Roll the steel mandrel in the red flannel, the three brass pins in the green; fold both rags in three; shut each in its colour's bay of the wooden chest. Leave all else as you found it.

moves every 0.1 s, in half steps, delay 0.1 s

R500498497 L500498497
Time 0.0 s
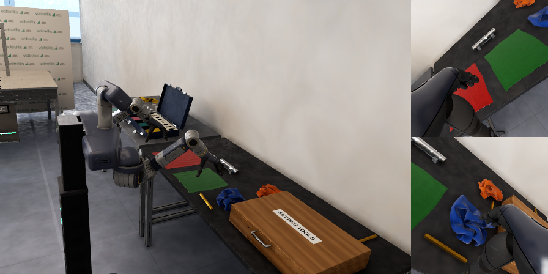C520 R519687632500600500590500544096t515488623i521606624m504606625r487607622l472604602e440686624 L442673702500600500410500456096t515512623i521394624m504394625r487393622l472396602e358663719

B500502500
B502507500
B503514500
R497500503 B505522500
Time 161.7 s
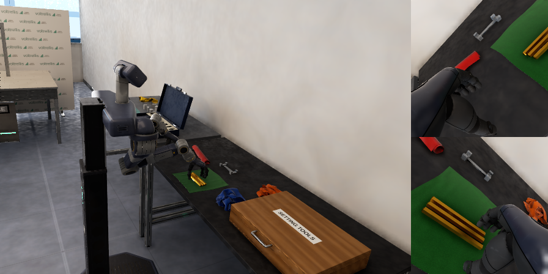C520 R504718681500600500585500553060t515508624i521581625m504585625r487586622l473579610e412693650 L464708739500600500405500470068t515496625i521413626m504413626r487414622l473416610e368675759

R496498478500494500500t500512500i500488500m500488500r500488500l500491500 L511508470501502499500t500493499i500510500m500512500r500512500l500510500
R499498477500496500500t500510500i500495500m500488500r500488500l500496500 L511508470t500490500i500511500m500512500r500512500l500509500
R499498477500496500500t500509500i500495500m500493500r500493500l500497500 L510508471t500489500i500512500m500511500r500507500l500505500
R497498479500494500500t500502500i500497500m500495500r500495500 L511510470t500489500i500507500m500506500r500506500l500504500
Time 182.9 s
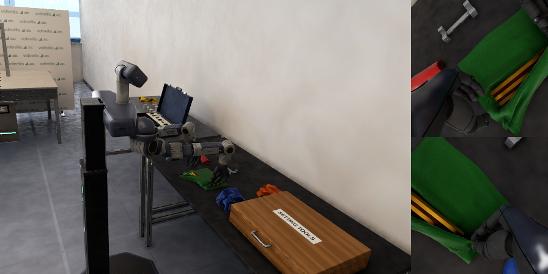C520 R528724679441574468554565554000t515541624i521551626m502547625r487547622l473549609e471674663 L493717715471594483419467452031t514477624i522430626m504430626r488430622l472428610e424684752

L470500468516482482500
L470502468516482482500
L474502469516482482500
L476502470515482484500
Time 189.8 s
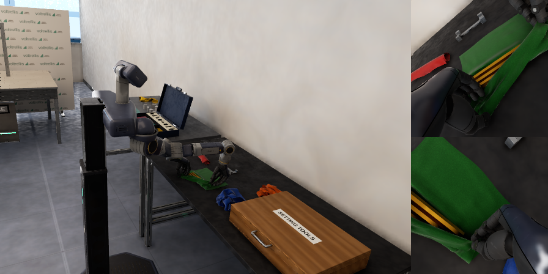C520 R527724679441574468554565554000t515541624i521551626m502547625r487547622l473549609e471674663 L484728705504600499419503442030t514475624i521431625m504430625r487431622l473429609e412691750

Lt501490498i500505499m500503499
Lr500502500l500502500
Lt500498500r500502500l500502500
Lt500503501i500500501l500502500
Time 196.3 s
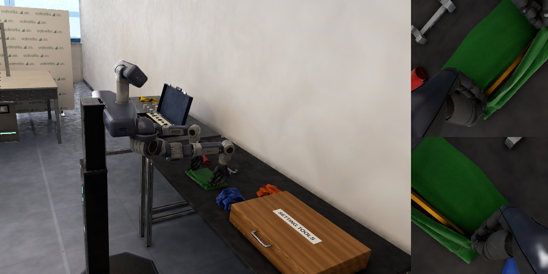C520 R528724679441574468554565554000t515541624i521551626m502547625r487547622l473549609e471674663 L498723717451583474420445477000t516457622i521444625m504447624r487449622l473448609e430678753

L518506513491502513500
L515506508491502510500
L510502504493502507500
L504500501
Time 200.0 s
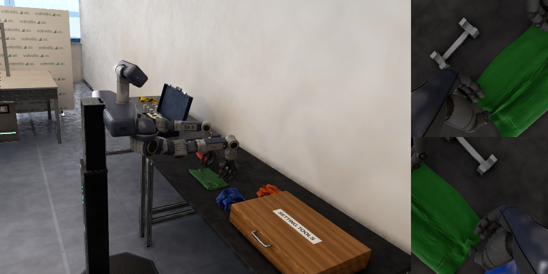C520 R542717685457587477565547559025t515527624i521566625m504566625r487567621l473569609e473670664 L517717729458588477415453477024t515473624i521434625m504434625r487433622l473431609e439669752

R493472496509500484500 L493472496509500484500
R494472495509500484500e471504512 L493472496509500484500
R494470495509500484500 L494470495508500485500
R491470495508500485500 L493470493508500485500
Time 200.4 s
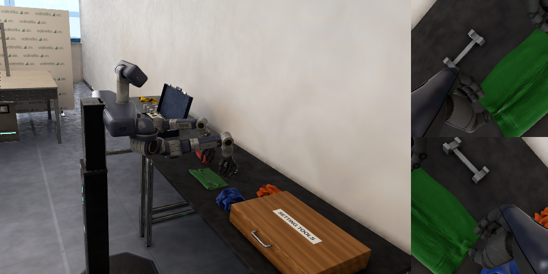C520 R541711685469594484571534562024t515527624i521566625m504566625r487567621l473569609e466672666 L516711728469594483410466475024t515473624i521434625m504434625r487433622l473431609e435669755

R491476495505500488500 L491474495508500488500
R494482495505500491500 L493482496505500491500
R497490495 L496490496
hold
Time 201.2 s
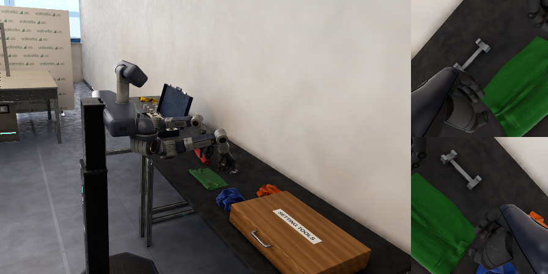C520 R539706685479597489574523563029t515525624i521569625m504569625r487569621l473571609e458676667 L514706729478597489407476473024t515473624i521434625m504434625r487433622l473431609e429669759

R440500495506506484500t500482500i500518500r501514501l500518499 L444470527505502491500
R435502495507506483500t500488500m500511500r500512500 L439470529506502490500
R435504498509508484500m500504500e417540479 L438474528505500488500
R435504498508508485500e418536472 L439478526505500488500
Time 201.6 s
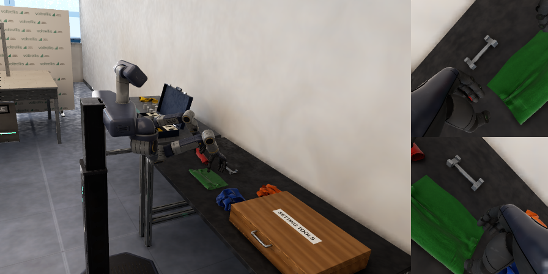C520 R526707684491599495579510560068t515505624i521589625m504588625r488587622l473589609e439685664 L502699736486599493405485473024t515473624i521434625m504434625r487433622l473431609e415672764

R433504500506508484500e420540461 L441482525506500490500
R434506502508508485500e420542448 L439484523507500493500
R432510504508508485500e426540439 L438488522504500496500
R432512507508508485500e428540428 L437490519502500494500
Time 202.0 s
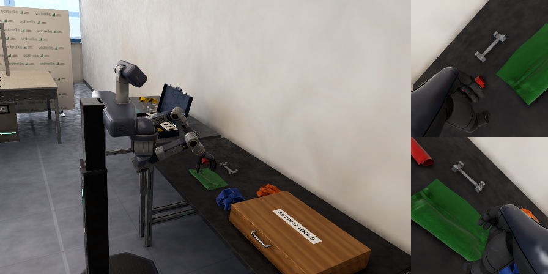C520 R512708686503600502584497555070t515504624i521589625m504589625r487589622l473589609e421695652 L489696742494600497404493472024t515473624i521434625m504434625r487433622l473431609e399675765

R433516510509508487500e436538419 L437490519502500494500
R431518511509508487500e451540405 L437492519504500496500
R431518514509506487500e484552389 L439494518504500496500
R446514513508506488500e537560389 L450496511
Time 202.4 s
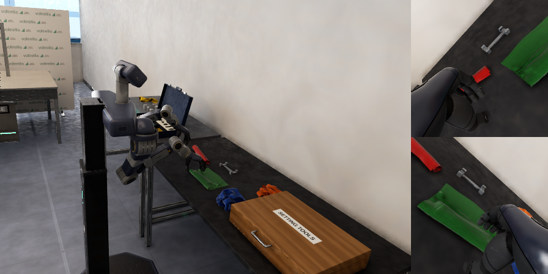C520 R499711688513599507586485550070t515504624i521589625m504589625r487589622l473589609e412701637 L477694746498600499404498472024t515473624i521434625m504434625r487433622l473431609e387678763

R462512509505504491500e564550410 L464498508501500499500
R479510503e544526454 L483500504
hold
L499498499
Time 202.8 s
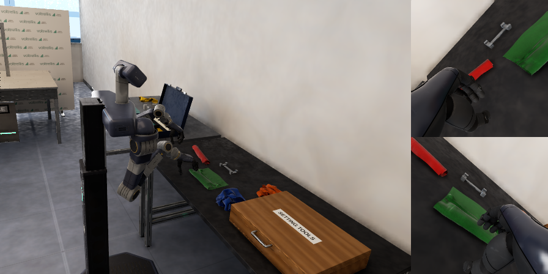C520 R491714690520597510586477546070t515504624i521589625m504589625r487589622l473589609e421712618 L469694748500600500404500472024t515473624i521434625m504434625r487433622l473431609e378680760

hold
hold
hold
hold
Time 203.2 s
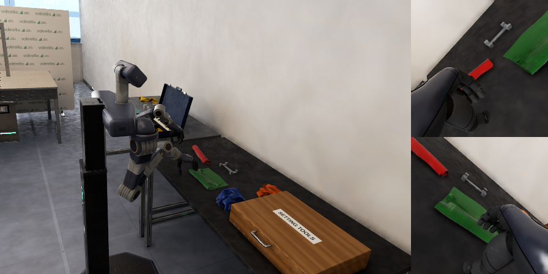C520 R490714690520597510586478547070t515504624i521589625m504589625r487589622l473589609e421712618 L469694749500600500404500472024t515473624i521434625m504434625r487433622l473431609e378680760

L498498496
R499500499 L498498496
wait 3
Rt505503501i500504500m500501500
Rt530518500i501512498m500511501r500504500l499503499
Rt552544488i503535488m500532498r499516499l497509496
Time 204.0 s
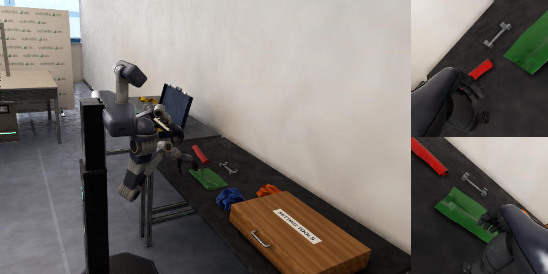C520 R490714691520597510586478547070t518505625i521591625m504590625r487589622l473589609e420712618 L469694748500600500404500472024t515473624i521434625m504434625r487433622l473431609e378680760

Rt552567469i505545477m500547490r498532493l493517492
Rt522577455i504538477m500546481r496548478l489527482
Rt492561460i502519486m500533479r496537479l490525481
Rt480536477i501509492r498517488l493518484
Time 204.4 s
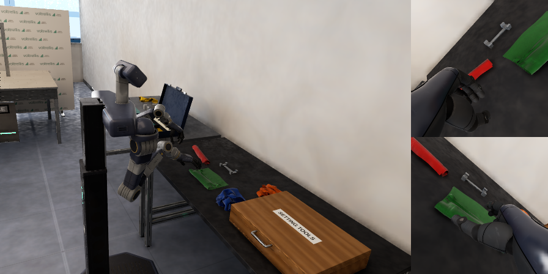C520 R490714691520597510586478547045t576580589i526638603m504641613r484631610l465608600e420712618 L469694748500600500404500472024t515473624i521434625m504434625r487433622l473431609e378680760

Rt490512492i501504495m500508492r499508492l497508491
Rt493505498
R498504496t496502499i500500499l499505494
R495514493i500499500l499504495e524510473
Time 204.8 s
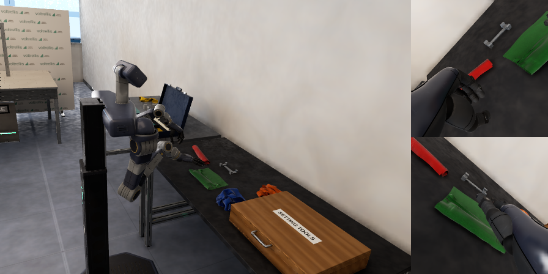C520 R490714691520597510586478547030t559602575i527641600m504653602r483645598l461618591e421712617 L469694748500600500404500472024t515473624i521434625m504434625r487433622l473431609e378680760

R490526491i500499500l499504495e545516452
R489538488i500503495e556516440
R489544488e557512439
R491548489501502501500
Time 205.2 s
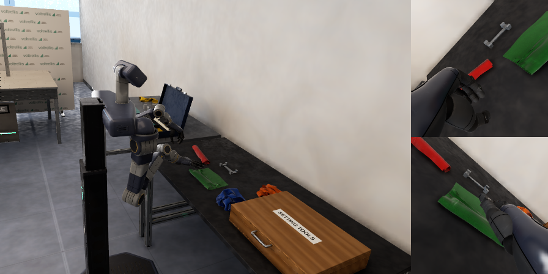C520 R489721689520597510586477547028t556604574i526639602m504653602r483645598l461620589e432715605 L469694748500600500404500472024t515473624i521434625m504434625r487433622l473431609e378680760

R493548493
R493546496
R497542495
R500532497
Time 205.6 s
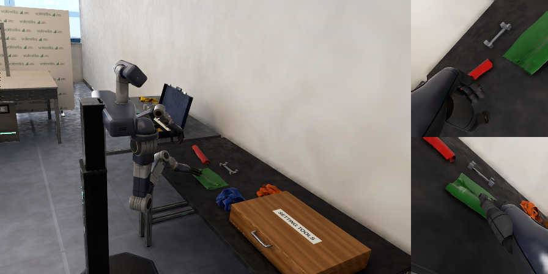C520 R487730688520597511586478546028t556604574i526641601m504653602r483645598l461620589e439715598 L469694748500600500404500472024t515473624i521434625m504434625r487433622l473431609e378680760

R499520499i500499500
Ri501503496
hold
hold
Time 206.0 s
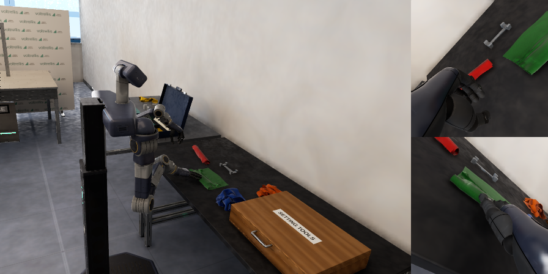C520 R487735688520597511586478546027t556604574i526639603m504653602r483645598l461620588e441715596 L469694748500600500404500472024t515473624i521434625m504434625r487433622l473431609e378680760

hold
R501502499i500503496
R503504500i500499500
R504506498i500503496
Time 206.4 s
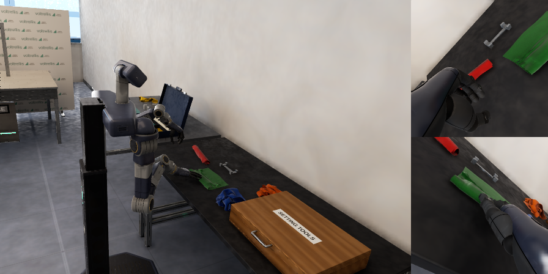C520 R488736688520597511586478546028t556604574i527641601m504653602r483645598l461621588e441715596 L469694748500600500404500472024t515473624i521434625m504434625r487433622l473431609e378680760

R504508498
R504508498
R501506499i500504495
R500504497500500500500i500500498
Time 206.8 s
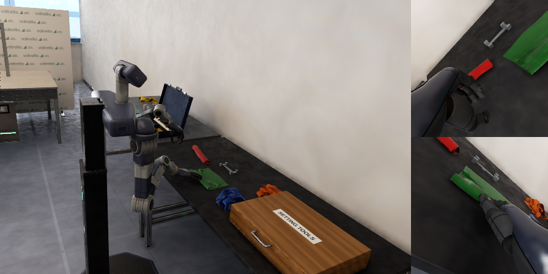C520 R488737688520597511586477546029t556604574i527642599m504653601r483645598l461621588e441715595 L469694748500600500404500472024t515473624i521434625m504434625r487433622l473431609e378680760

R500504497i500501498
R503502500i500501497m501499501
R507502501i500501496
R512504505
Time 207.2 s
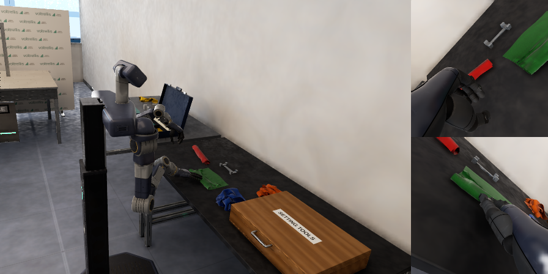C520 R489737689521597511586476546029t556604574i526642599m504654601r483645598l461621588e441715596 L469694748500600500404500472024t515473624i521434625m504434625r487433622l473431609e378680760

R513504506i501503492m500499502
R512504505
R511504502i500500501
R513504503r500499501
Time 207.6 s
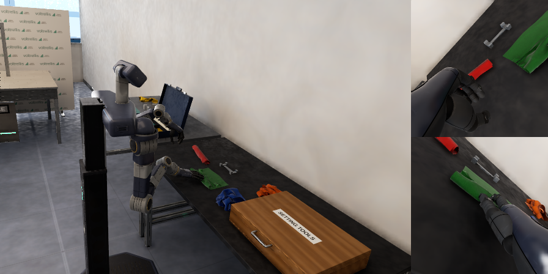C520 R492738690521597511586477546032t556604574i527645591m505655600r483646597l461621588e438715599 L469694748500600500404500472024t515473624i521434625m504434625r487433622l473431609e378680760

R513506503m500497504
R512506505i500498504m499496504
R512506505m499496505
R513506503i500499502r499498502
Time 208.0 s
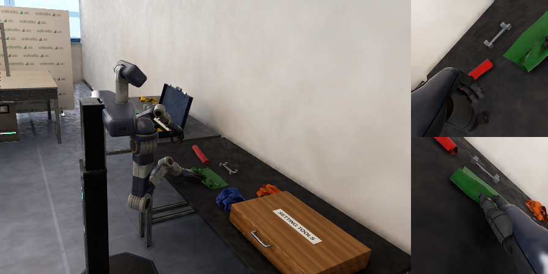C520 R494738692521597511586476546031t556604574i527644596m504654601r483646596l461621588e435715602 L469694748500600500404500472024t515473624i521434625m504434625r487433622l473431609e378680760

R513506503m500497504r499497502
R513508503m500497503
R513506503m500498502r500498502
R513506503i500498503m500498501r500498503
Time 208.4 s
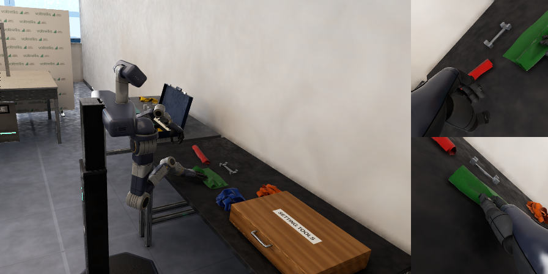C520 R497739693521597512585476546030t556604574i527644595m504653603r482645596l461621588e433715605 L469694748500600500404500472024t515473624i521434625m504434625r487433622l473431609e378680760

R510506504m500498501
R510506504r500498503l500500499
R513506503l500500499
R510506504i500498502m501501500l500500499
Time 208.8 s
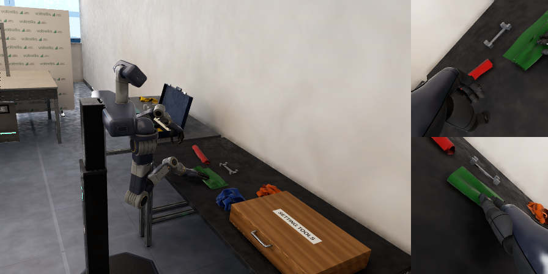C520 R500739695521597511586476546029t556604574i527644597m504651604r482644599l460622587e431715609 L469694748500600500404500472024t515473624i521434625m504434625r487433622l473431609e378680760

Rl500500499
Rm501501499l500500498
Rm500501499r501500500l499500498
Rl499500497
